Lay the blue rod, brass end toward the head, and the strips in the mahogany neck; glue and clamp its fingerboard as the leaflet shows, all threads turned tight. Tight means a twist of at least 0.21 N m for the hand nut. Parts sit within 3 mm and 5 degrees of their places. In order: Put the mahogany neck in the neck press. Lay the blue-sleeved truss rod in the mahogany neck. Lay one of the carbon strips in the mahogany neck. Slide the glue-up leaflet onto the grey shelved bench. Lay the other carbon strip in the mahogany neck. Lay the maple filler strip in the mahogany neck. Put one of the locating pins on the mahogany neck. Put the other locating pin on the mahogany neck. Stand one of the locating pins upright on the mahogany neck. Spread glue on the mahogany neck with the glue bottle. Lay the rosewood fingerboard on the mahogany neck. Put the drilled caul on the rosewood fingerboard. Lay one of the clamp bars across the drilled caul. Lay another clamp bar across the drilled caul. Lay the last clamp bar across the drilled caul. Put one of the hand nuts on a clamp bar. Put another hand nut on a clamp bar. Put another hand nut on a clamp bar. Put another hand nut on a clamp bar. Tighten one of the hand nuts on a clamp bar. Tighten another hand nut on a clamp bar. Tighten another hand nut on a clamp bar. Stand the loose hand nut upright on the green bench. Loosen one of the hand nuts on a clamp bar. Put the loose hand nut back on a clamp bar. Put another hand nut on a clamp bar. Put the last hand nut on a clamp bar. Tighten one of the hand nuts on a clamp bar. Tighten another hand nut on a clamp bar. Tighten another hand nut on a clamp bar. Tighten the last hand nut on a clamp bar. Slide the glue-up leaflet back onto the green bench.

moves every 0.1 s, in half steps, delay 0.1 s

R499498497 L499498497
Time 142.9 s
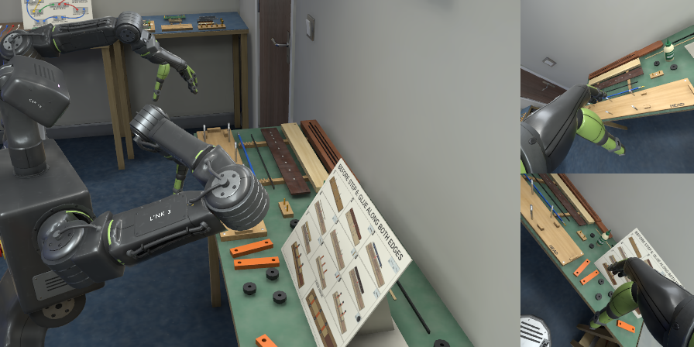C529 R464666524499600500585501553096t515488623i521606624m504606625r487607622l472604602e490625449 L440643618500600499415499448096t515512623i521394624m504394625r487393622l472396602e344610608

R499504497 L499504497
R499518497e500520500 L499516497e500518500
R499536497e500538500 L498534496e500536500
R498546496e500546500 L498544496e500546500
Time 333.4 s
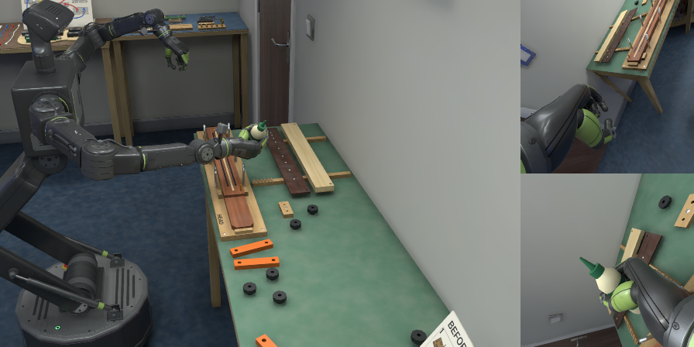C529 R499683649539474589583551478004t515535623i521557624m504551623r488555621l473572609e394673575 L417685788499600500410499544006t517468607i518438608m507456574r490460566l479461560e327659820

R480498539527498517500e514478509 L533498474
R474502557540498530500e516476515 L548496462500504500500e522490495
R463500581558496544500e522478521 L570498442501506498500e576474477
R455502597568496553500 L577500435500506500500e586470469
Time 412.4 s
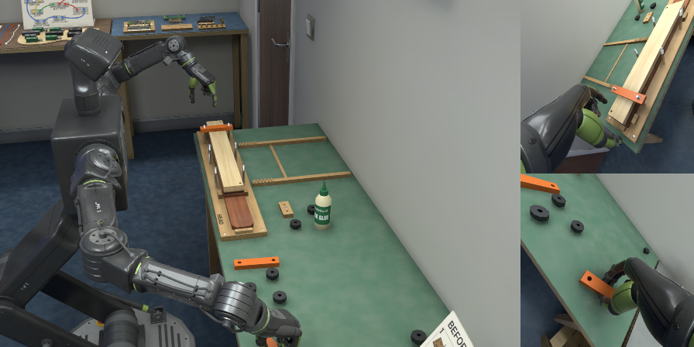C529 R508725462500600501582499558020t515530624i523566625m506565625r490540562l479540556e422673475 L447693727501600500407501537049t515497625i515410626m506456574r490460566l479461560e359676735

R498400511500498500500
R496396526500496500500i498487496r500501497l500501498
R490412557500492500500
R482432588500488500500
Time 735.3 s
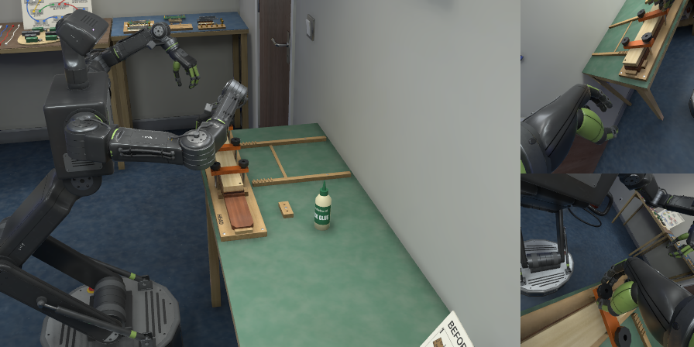C529 R456705669499600500424500565027t515524625i524566626m506567625r490540566l479539560e457672585 L425693774500600500408500540037t515479624i523427625m506427625r490460566l478461560e338677781

R499498497501606498500t502515496i499496498m500496498r500500497l501500497e479446425
R498496499501600498500i499494498m500494498r500500497e476406445
R498496499503590499500t503513497i499493498m500492497r500500497l501501497
R498496499503582499500t506512498r500500497e484436488
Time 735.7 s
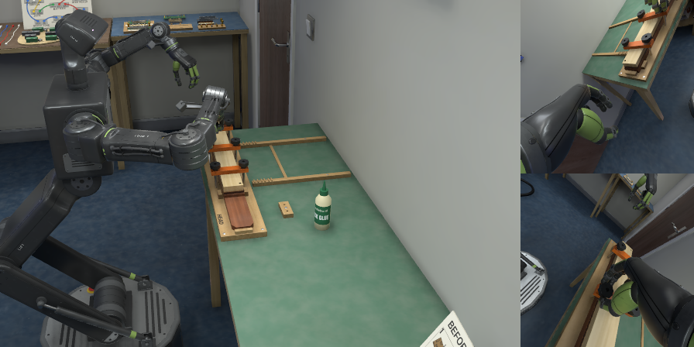C529 R456706669500600498489502599024t512527623i524566625m506568625r490540563l479539557e453661571 L425693773500600500408500540037t515479624i523427625m506427625r490460566l478461560e338677781

R499496497502580501500t508512498r500500497l500500498
R499496497500582500500m499492498r500500497l500500498
R499496497500586500500
R499496497500592500500t509512497r500501497l500501498
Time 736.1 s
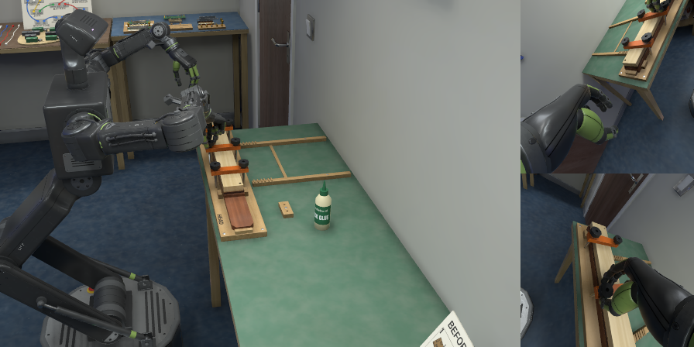C529 R456706669500600499547501588024t511527624i524565625m506568625r490540560l479540554e451650571 L425693774500600500408500540037t515479624i523427625m506427625r490460566l478461560e338676781

R500498496500602500500e509462584
R500498496500612500500
R500498496500618500500t508512497r500501499l500501499e502466617
R499496494498606499500t505508498i498495499m500495498
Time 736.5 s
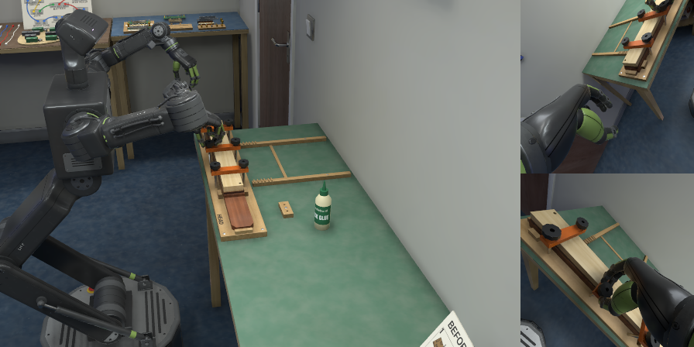C529 R456706669500600499594501534024t513527624i525566625m506567625r490541557l478541552e453643587 L425693774500600500408500540037t515479624i523427625m506427625r490460566l478461560e338676781

R497496498499562497500t501502500i500499500m500501500r499500500l500499500
Rt498499500i500501500m500503501r500499501l500499501
Rt499497500i500503500m500504500
Rt500497500i500503500m500504500
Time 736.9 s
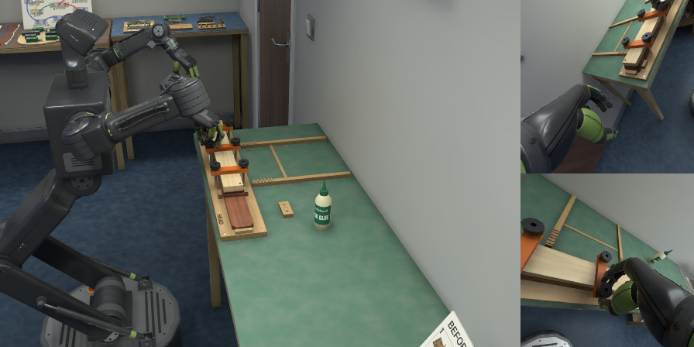C529 R456705669501600499599499485027t513526624i525568626m506568625r490541557l478540552e452640600 L425693774500600500408500540037t515479624i523427625m506427625r490460566l478461560e338676781

hold
Rt501499500m500501500r500500501l501500501
Ri499501500r500500503
Rt502499500l501498503
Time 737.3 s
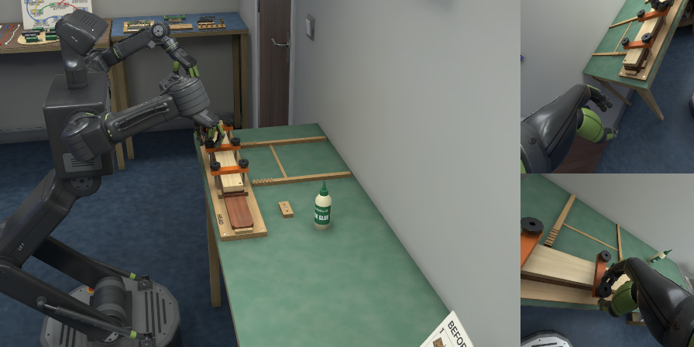C529 R456705669501600499599499485033t513523624i525570626m506572625r490541558l478540553e452640600 L425693774500600500408500540037t515479624i523427625m506427625r490460566l478461560e338676781

Rl500499505
Rr500500502
Rr500500502
Rl500500502
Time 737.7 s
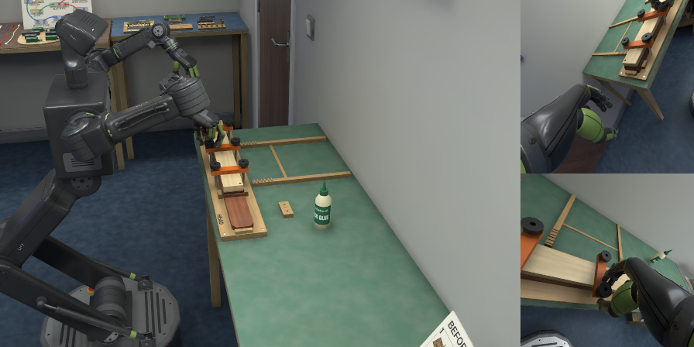C529 R456705669501600499599499485034t515523624i524571626m506572625r490541561l478539557e452640600 L425693774500600500408500540037t515479624i523427625m506427625r490460566l478461560e338676781

Rt500508500i500491500m500492500r500500504
Rt500511500i500488500m500488500
Rt500503500i500497500m500497500
Rt501508498i498496498m500499498r499500500l501500499
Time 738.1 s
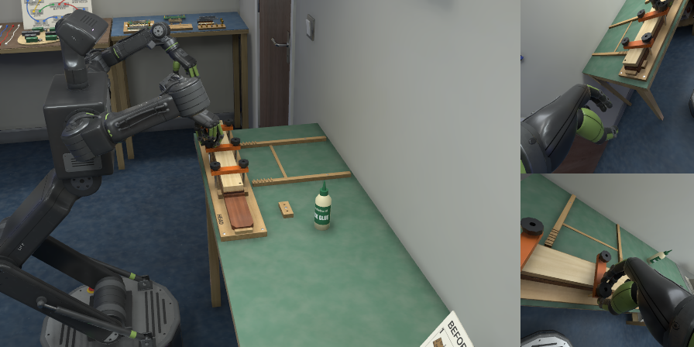C529 R456705669501600499599499485025t515526625i525567627m506566626r490541566l478539559e452640600 L425693774500600500408500540037t515479624i523427625m506427625r490460566l478461560e338676781

Rt502520493i498491496m500494496r500500497l501500497
Rt503528489i498486495m500489494r500500497
R499498497500506500500t503526490r500500497l501500497
R501498498500520500500t504527490i498483495m499487495r500500497l501501498
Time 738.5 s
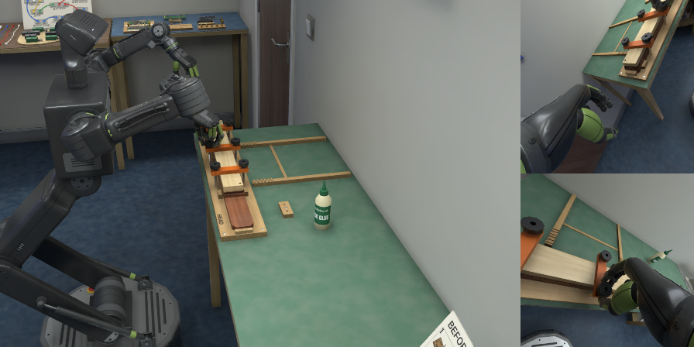C529 R456706669501600499599499485023t514528624i524567625m506566624r490540563l479539557e452640600 L425693774500600500408500540037t515479624i523427625m506427625r490460566l478461560e338676781

R501498498500534500500t503519495i498487497m500491498l501501498
R499498497500540500500t504520494r500500497l500500498
R499498497500540500500t506521494l500500498e493492533
R500498496500540500500t508524492i497487496m499490496r500501497l500500498e485476535
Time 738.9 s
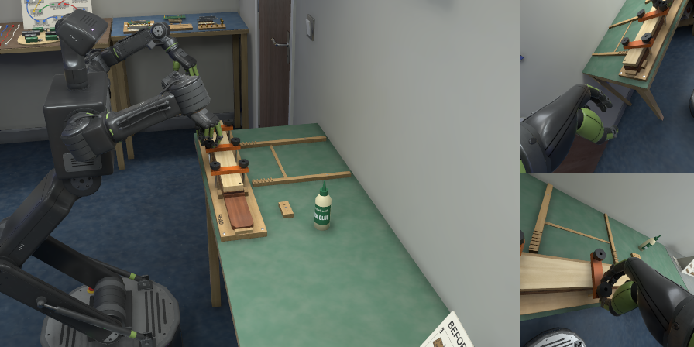C529 R456705669500600499592499462023t511528624i525566626m507566625r490540560l479540554e452640605 L425693774500600500408500540037t515479624i523427625m506427625r490460566l478461560e338676781

R499498494500542500500t510527491i497486496m499488495l500501498
R498498496500542500500t512529489i497485495m499488495e486484534
R499498497500536500500r499501498l500501499e482476532
R499498497500522500500t513529489l500501499
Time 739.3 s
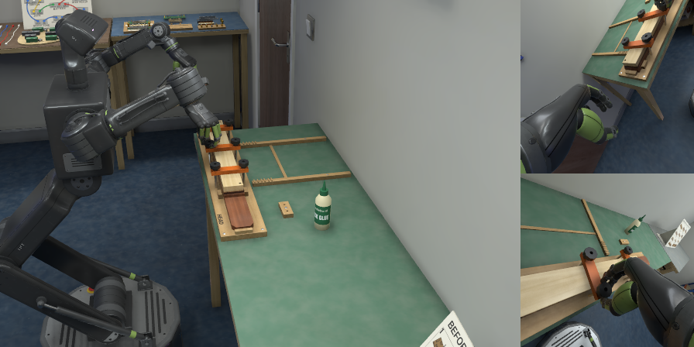C529 R456705669500600499577499436021t509529623i526565626m506565625r490541557l479541552e449637612 L425693774500600500408500540037t515479624i523427625m506427625r490460566l478461560e338676781

Rt514528489r499501499
hold
Rt515529489i496484494r500501499
hold
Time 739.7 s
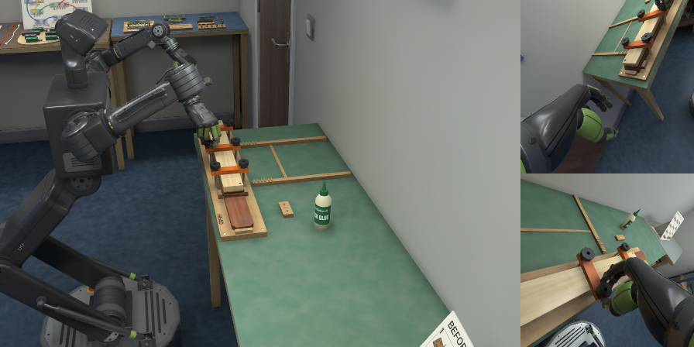C529 R456705669500600499573499432021t509529623i526565625m506565625r490542556l478542551e448635614 L425693774500600500408500540037t515479624i523427625m506427625r490460566l478461560e338676781

hold
Rt516529489
hold
hold
